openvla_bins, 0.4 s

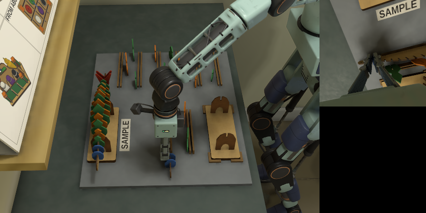R 14 136 1309, 0 69 72, -2 -72 69, 8. Base. Camera 1097, -1 -69 -72

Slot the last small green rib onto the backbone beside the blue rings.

135 88 112 128 117 115 17 128 128 128
